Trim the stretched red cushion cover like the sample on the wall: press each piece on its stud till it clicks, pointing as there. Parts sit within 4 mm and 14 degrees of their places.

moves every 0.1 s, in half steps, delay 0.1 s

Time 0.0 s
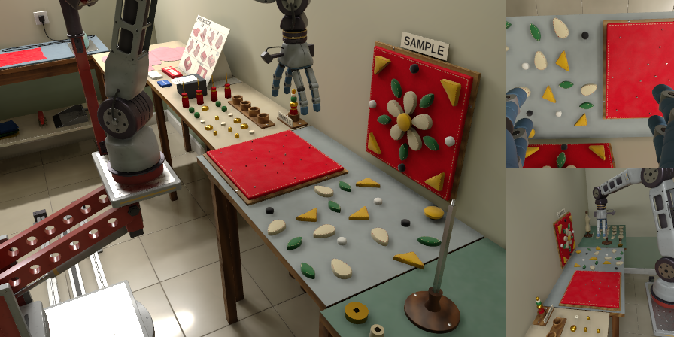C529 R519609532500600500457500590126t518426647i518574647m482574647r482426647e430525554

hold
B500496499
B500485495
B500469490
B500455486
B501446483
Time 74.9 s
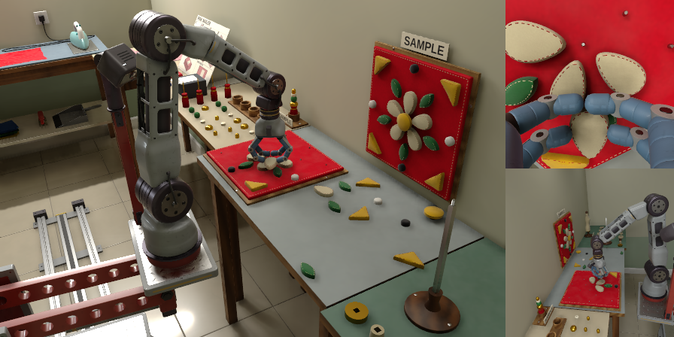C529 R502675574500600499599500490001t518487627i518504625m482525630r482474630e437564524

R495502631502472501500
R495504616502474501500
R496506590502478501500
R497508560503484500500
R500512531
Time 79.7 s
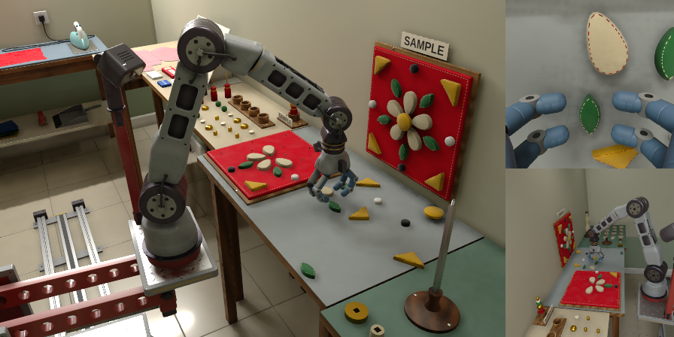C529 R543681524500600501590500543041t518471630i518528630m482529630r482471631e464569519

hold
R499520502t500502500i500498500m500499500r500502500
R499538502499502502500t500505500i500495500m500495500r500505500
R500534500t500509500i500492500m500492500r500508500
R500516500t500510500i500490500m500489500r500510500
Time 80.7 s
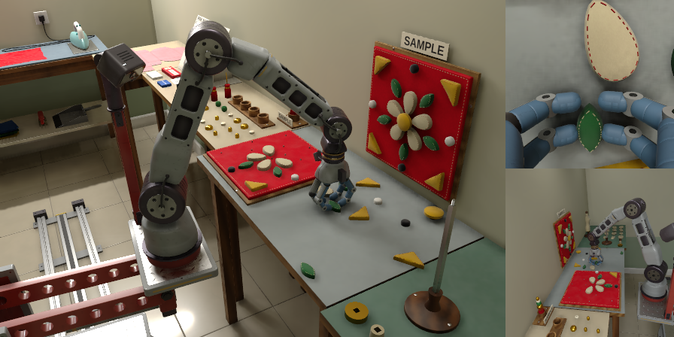C529 R543688524500600499590500543014t518486631i518515630m482519631r482480631e467571519

Rt500499497i500492495m500488494r500513494
Rt500505497i500490494m500486493r500514493
R500492500i500493496
R500478500t500502499
R497458503i500499500
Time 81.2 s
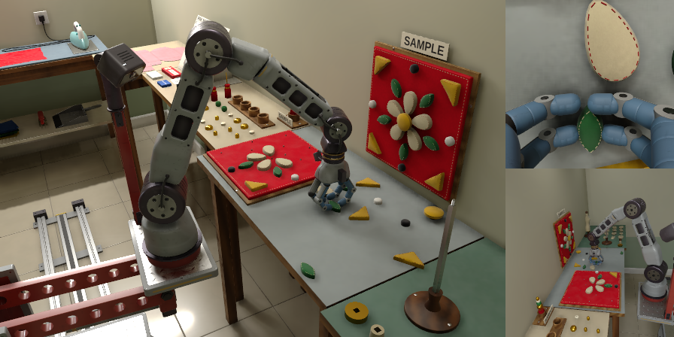C529 R543688524500600499590501543004t518485627i518506625m482519630r482481630e467571519

R496444507i500500501
R482448524500496500500
R467466546500492500500
R451482571500490500500
R436492593500490500500
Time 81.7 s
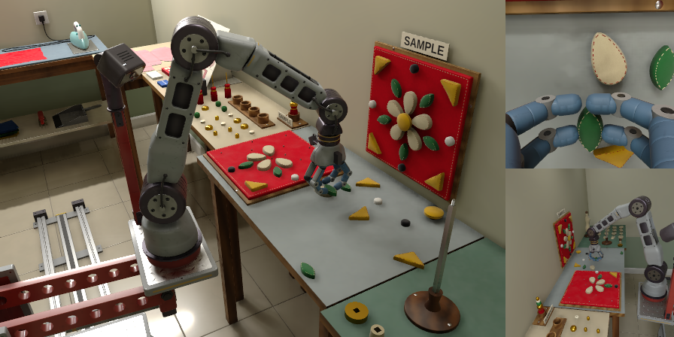C529 R540676529500600499589500545003t518486627i518505625m482519630r482481630e458568520

R426498605502488501500
R423500608502488501500
R422500610502488501500
R422500610502488501500
R422500610502488501500
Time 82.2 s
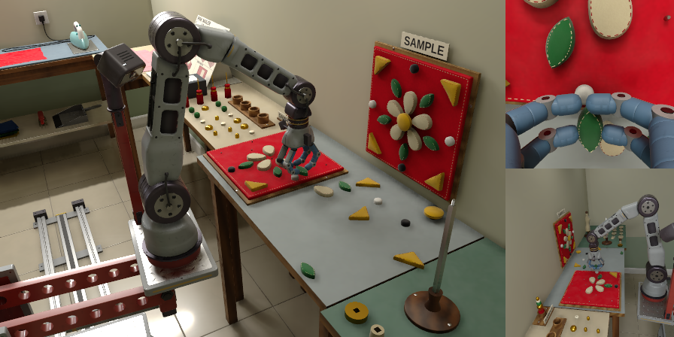C529 R520675556500600499584500554003t518486627i518505625m482519630r482481630e446565525

R422500610502490501500
R421500611502490501500
R421502611502488501500
R425502609502488501500
R428500606502488501500
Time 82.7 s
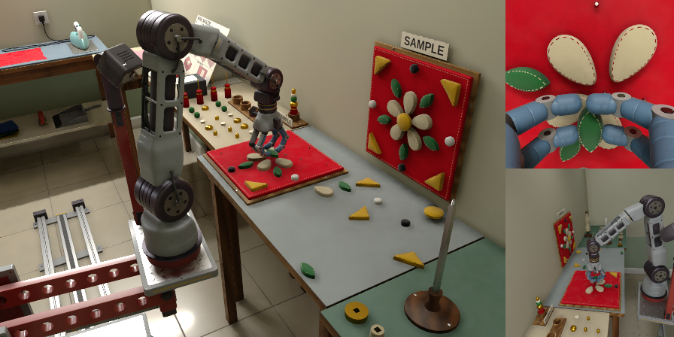C529 R499675586500600499578501563003t518486627i518505625m482519630r482481630e441565530

R437502591502490501500
R451506568502492501500
R470510543502494501500
R485514521
R495512509
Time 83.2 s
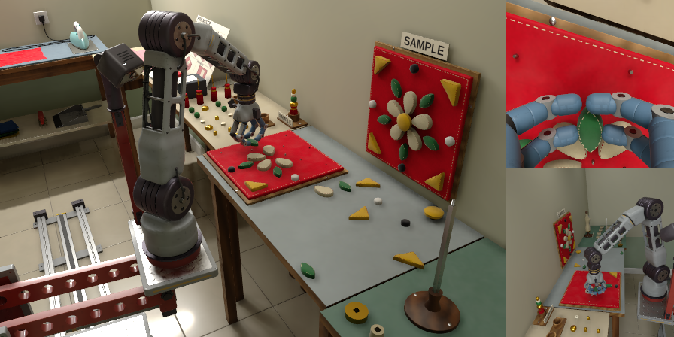C529 R484677606500600499572501569003t518486627i518505625m482519630r482481630e441566539

hold
hold
hold
hold
R502512501
R502522501501500498500
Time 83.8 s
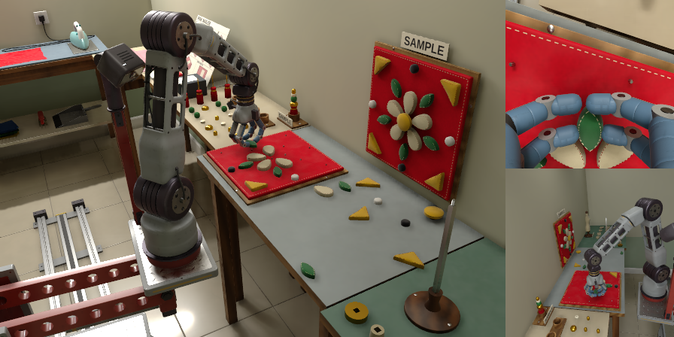C529 R484678607500600499572501570003t518486627i518505625m482519630r482481631e441566540

R501524498
R500520500
R500526500
R500530500
R500526500m500486494r500514495
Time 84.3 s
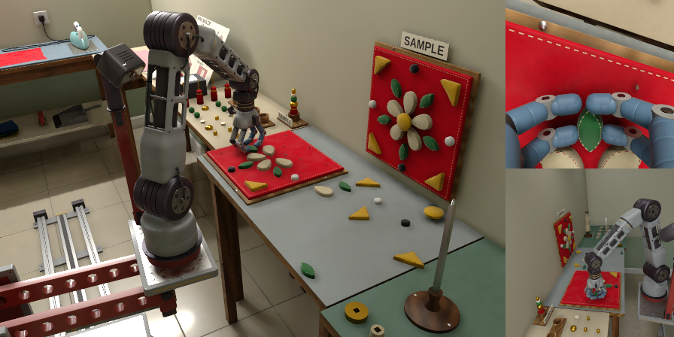C529 R484684607500600500572500569003t518486627i518505625m482519630r482481629e443567542

hold
R500500500m500487496
R500486500
R500486500
hold
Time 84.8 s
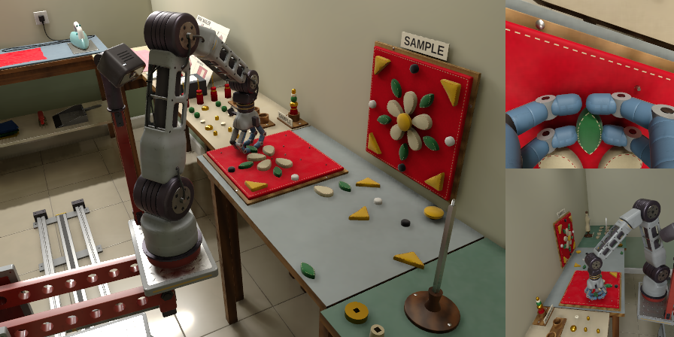C529 R484684607501600500572500569003t518486627i518505625m482518630r482480630e443567542

Rr500514493
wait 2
R499500502i500501500
Rt500495502i500508502m500494496r500507496
R500490500t500489504i500518505m500504499r500497499
R501476498500498500500t500486504i500522505m500510500r500491500
R509464489500494500500i500517503m500512500r500489500
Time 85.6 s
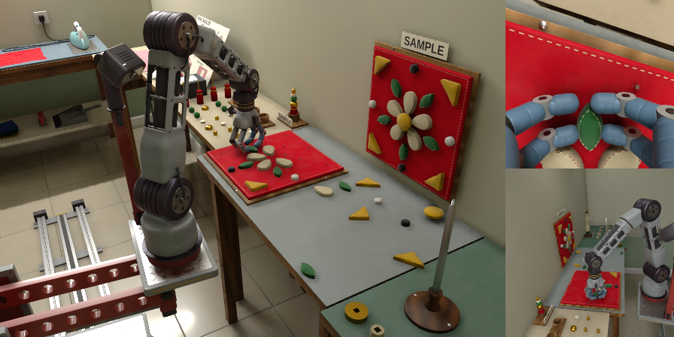C529 R484683607500600500572500569015t518481629i518512628m482518630r482481630e442567541

R520464475500486500500m500508501r500492501
R538476451500474500500m500503500
R557492428499464502500r500499500
R571500408499458502500
R580500397500456500500
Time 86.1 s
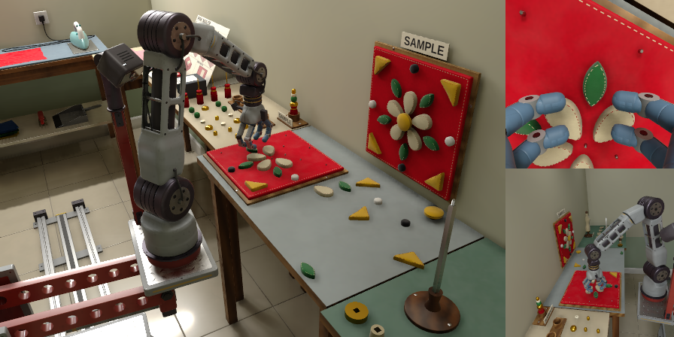C529 R492676597500600500558500581042t518471631i518529631m482529631r482471631e441565534

R584500393498454499500t500500499
R585500391498454499500
R585500391498454499500
R587500392498456499500
R587502392498456499500
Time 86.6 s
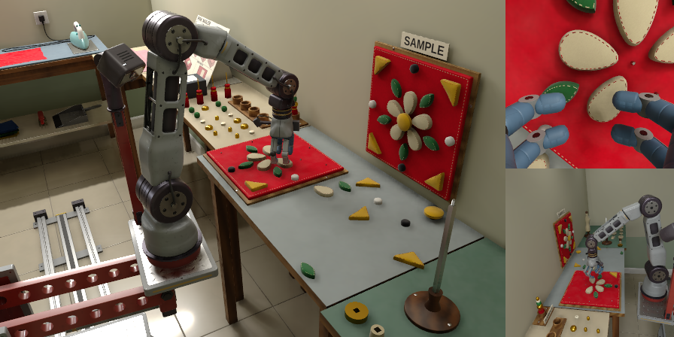C529 R514675569499600501520499598042t518471630i518529631m482529631r482471631e445565527

R585502391498454499500
R585500391498454499500
R587500392498454499500
R587502392498454499500
R587502392497454500500
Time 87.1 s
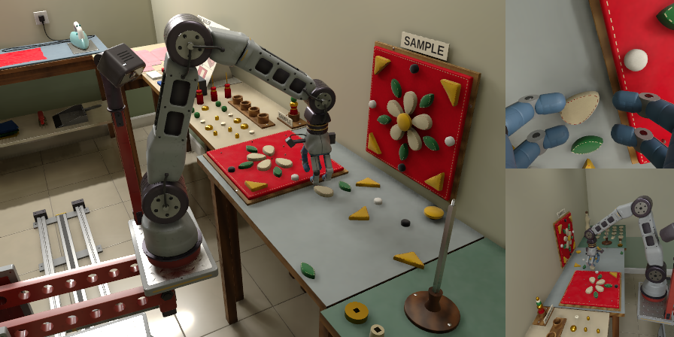C529 R537675540500600501478499598042t518471630i518529631m482529631r482471631e457567523

R585502394497454500500
R580504400498456499500
R565516419498462499500
R547530440498468499500
R528534466498480499500
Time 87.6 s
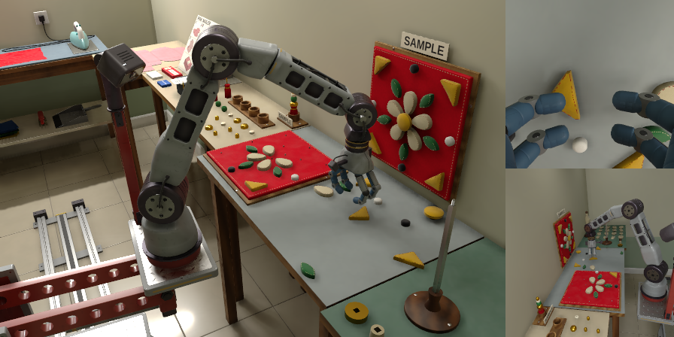C529 R558677514499600501441499581042t518471630i518529631m482529631r482471631e474574516

R513528485498492499500
R505516497
hold
hold
hold
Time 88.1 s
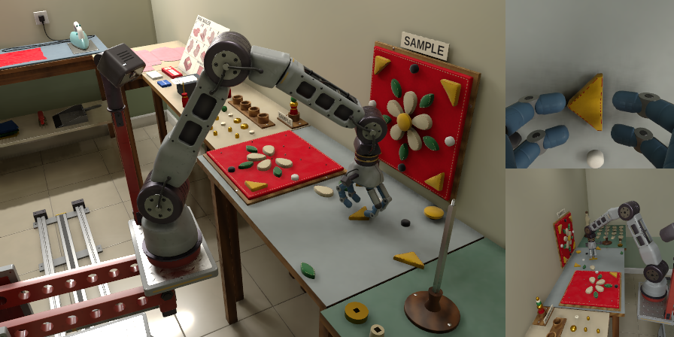C529 R562683509499600500434500575042t518471630i518529631m482529631r482471631e479577514

R499520502501500498500t500504500i500496500m500497500r500504500
R499536502t500507500i500493500m500493500r500507500
R499532502t500510500i500490500m500490500r500510500
R499516502t500510500i500493500m500490500r500510500
R500506500i500495500m500495500r500505500
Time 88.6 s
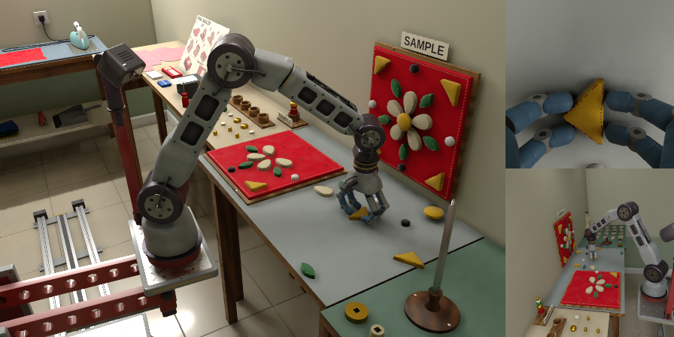C529 R562688509500600500434500575026t518479630i518521631m482521631r482478631e481578514

Rt500494500i500499500m500499500r500501500
Rt500497498i500494497m500494497r500504497
Rt500501497i500490495m500490495r500509495
Rt500506497i500487494m500487494r500513494
Ri500489495r500513494
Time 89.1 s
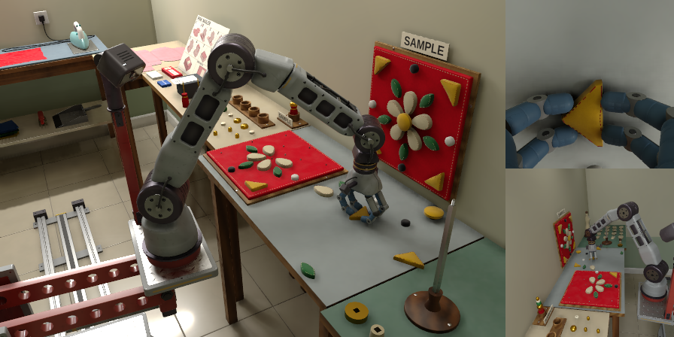C529 R562689509500600500434500575024t518478629i518518629m482518630r482480631e481578514

R500498500
R500488500m500489495
R500474500r500514493
R499454504t500505497i500491496
R497444513500498500500
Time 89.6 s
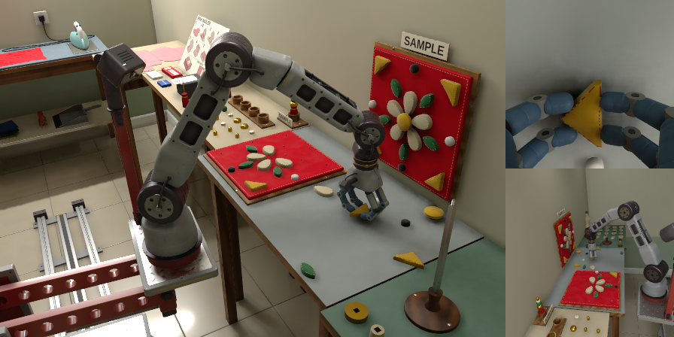C529 R562685509500600500434500575023t518478630i518517629m482518630r482479631e480577514

R492452532500490500500
R488468555500484500500
R481486583500480500500
R477496603500476500500
R474500613499474502500
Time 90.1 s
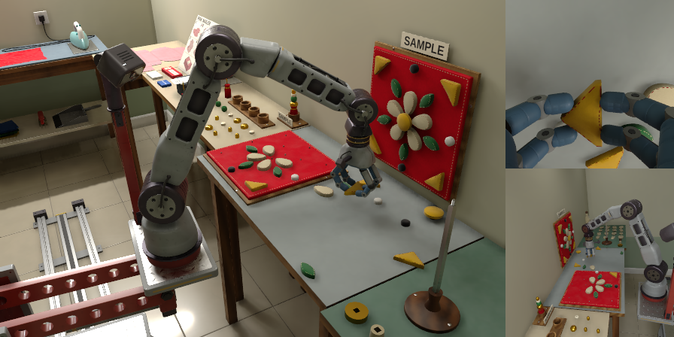C529 R558675524501600500425500566023t518478630i518517629m482518630r482479631e473574518

R472500615502474501500
R474500616502474501500
R474500616502476501500
R474500613500476500500
R474500606501476498500
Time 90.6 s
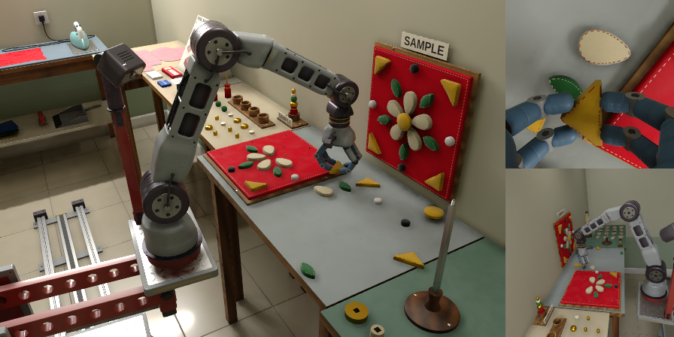C529 R551676555500600500412500547023t518478630i518517629m482518630r482479631e470573529

R480506587503478500500
R486510564502482501500
R492514538502490501500
R496518517500494500500
R499514504500498500500
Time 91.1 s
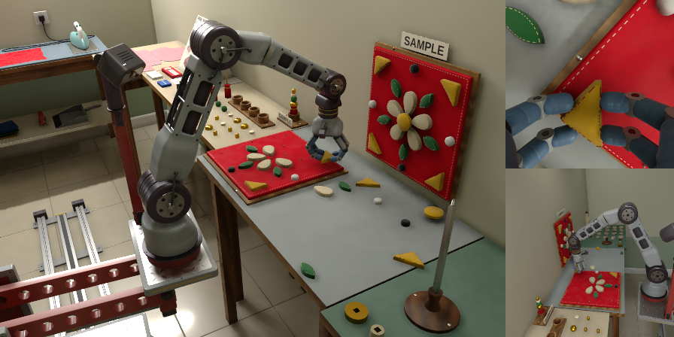C529 R547678573500600500405500532023t518478630i518517629m482518630r482479631e470574537

hold
hold
R498508499
R496516499
R497520500
R500518500501500498500
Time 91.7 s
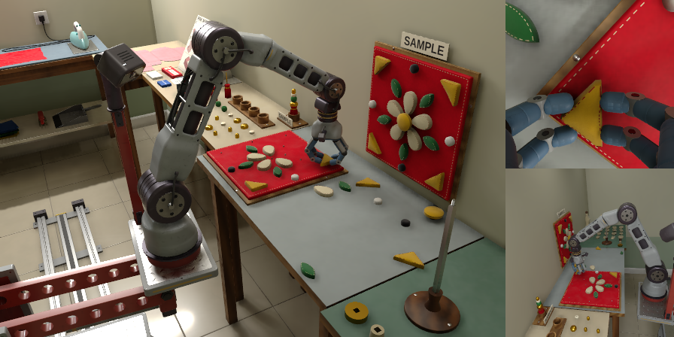C529 R546681573500600500405500532023t518478630i518517629m482518630r482479631e471575538

R500526500
R500530500
R500528500
R502522501
R502506501
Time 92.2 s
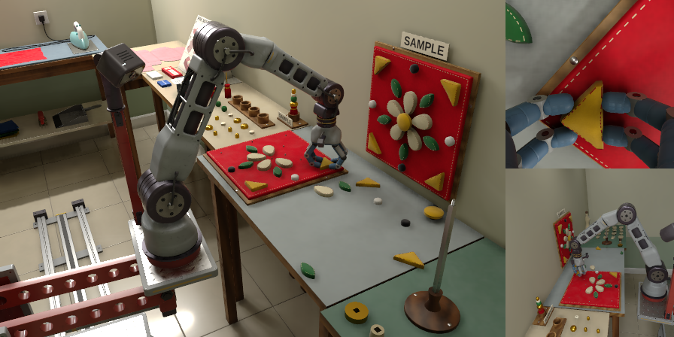C529 R546684573501600501405501532024t518478628i518518628m482519629r482479629e472575538

R502494501
R502492501
R502494501
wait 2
R502498501t500503499i500495498m500495498r500507497
Rt500500499i500499500m500499500r500501500
R502488501t500499500i500501500m500501500r500499500
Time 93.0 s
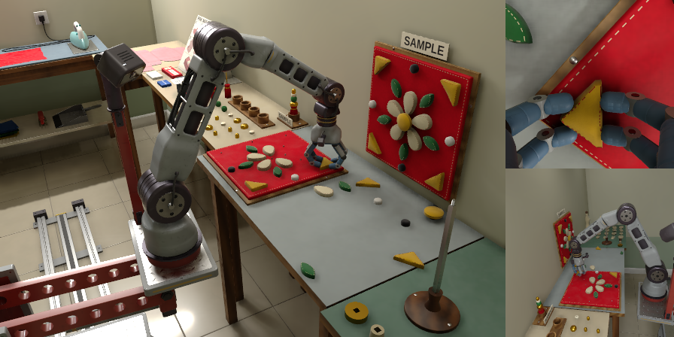C529 R546684573500600500405500532023t518478630i518517629m482518629r482479631e472575538

R503474500
R510462488t500499500i500501500m500501500r500498500
R520460473t500497500i500505500m500505500r500496499
R539472447t500498501i500506501m500505501r500497500
R557488422
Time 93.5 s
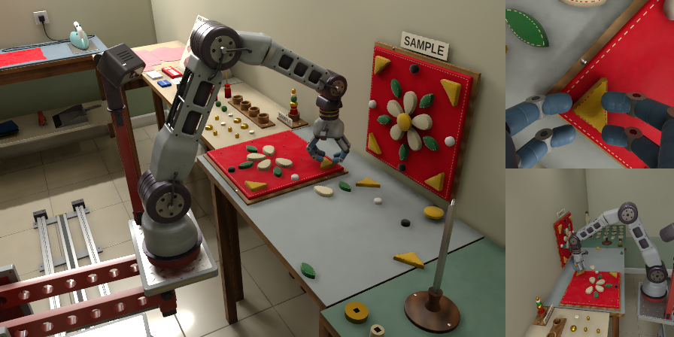C529 R548677570501600500405500532027t518476630i518519629m482520630r482477631e470574536

R573498399m500503501
R580500387
R583502384m500501500
R578504390
R564516410
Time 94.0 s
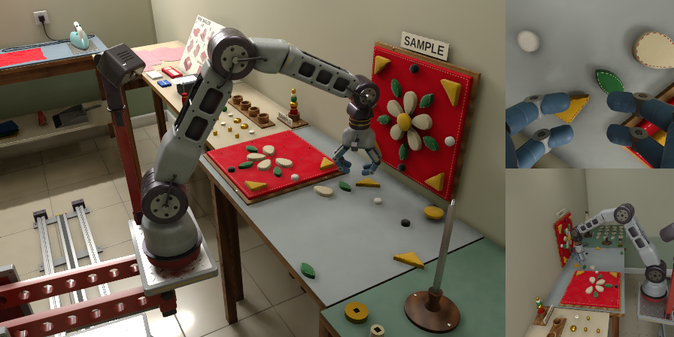C529 R567675544500600501405500532033t518475631i518524630m482524631r482475631e481578527

R546528435r500500499
R528532463
R511530483
R504518495
hold
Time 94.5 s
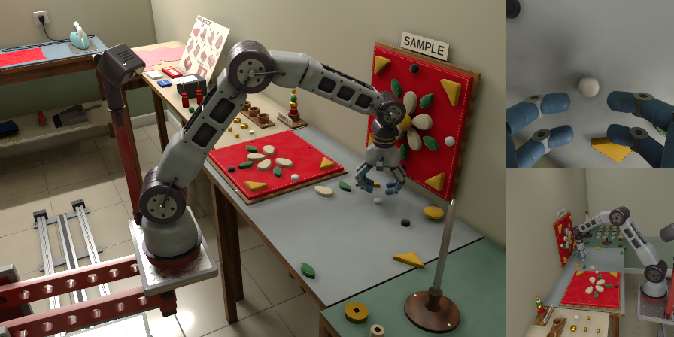C529 R578681529500600501405500532033t518475631i518524630m482524630r482475630e491584522

hold
hold
R497518500t500504500i500497500m500497500r500503500
R497534500499500502500t500507500i500494500m500493500r500507500
R497532500t500510500i500490500m500490500r500510500
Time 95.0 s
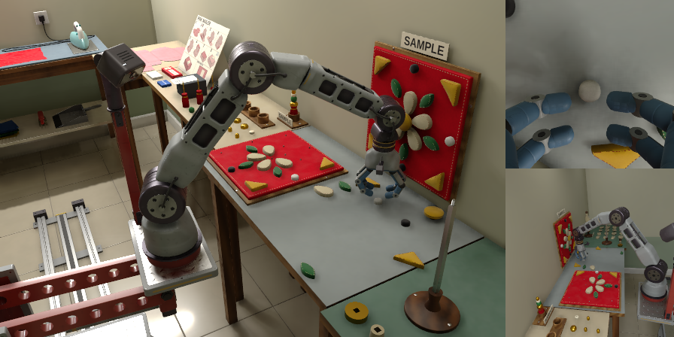C529 R578685529500600500405500532029t518477631i518523630m482523630r482477630e491585522

R500516500i500493500
R500506500t500500499i500497499m500497499r500502499
Rt500502497i500493496m500495496r500505496
Rt500505496i500488493m500491494r500508494
Rt500505497i500491495m500493496r500507496
